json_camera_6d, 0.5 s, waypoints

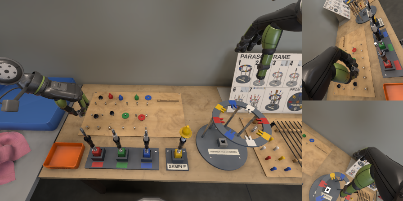R 252 -104 371, 0 66 75, 0 -75 66, 96, tips 15 -12 123, 21 106 124, 4 106 125, -13 107 122, -28 104 102. L -259 41 520, 0 66 75, -95 24 -21, 5, tips 15 -36 125, 24 -57 126, 6 -55 125, -10 -42 56, -22 -42 51. Base. Head 0 49. Camera 622, 0 -66 -75
{"right": {"position": [0.252, -0.104, 0.371], "rotation": [-1.000, 0.000, -0.001, -0.001, -0.751, 0.661], "gripper": 0.096, "thumb": [0.015, -0.012, 0.123], "index": [0.021, 0.106, 0.124], "middle": [0.004, 0.106, 0.125], "ring": [-0.013, 0.107, 0.122], "little": [-0.028, 0.104, 0.102]}, "left": {"position": [-0.259, 0.041, 0.520], "rotation": [0.322, 0.714, -0.622, -0.947, 0.242, -0.213], "gripper": 0.005, "thumb": [0.015, -0.036, 0.125], "index": [0.024, -0.057, 0.126], "middle": [0.006, -0.055, 0.125], "ring": [-0.010, -0.042, 0.056], "little": [-0.022, -0.042, 0.051]}, "base": [0.000, 0.000, 0.000], "head": [-0.001, 0.850]}

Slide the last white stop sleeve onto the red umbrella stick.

{"right": {"position": [0.252, -0.104, 0.370], "rotation": [-1.000, 0.000, -0.001, 0.000, -0.751, 0.660], "gripper": 0.096, "thumb": [0.015, -0.012, 0.123], "index": [0.021, 0.106, 0.124], "middle": [0.004, 0.106, 0.125], "ring": [-0.013, 0.107, 0.122], "little": [-0.028, 0.104, 0.102]}, "left": {"position": [-0.217, 0.052, 0.435], "rotation": [0.321, 0.710, -0.626, -0.947, 0.241, -0.212], "gripper": 0.000, "thumb": [0.017, -0.048, 0.120], "index": [0.023, -0.051, 0.124], "middle": [0.006, -0.051, 0.123], "ring": [-0.011, -0.043, 0.056], "little": [-0.022, -0.042, 0.051]}, "base": [0.000, 0.000, 0.000], "head": [-0.002, 0.849]}
